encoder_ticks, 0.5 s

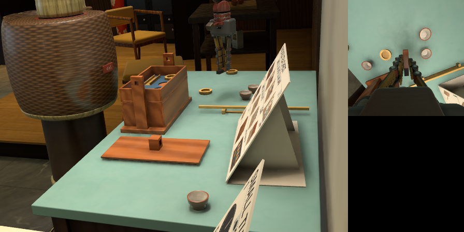R joints -36 36 43 73 1 27 -40, 518 352 912, 1 1 -100, 97 -25 1, 15. Torso joints 427. Base. Camera 1029 -1159 1313, -42 84 -35, 90 42 -9
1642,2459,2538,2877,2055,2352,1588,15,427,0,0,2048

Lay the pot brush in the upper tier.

1677,2310,2577,3018,2056,2324,1506,9,427,0,0,2048
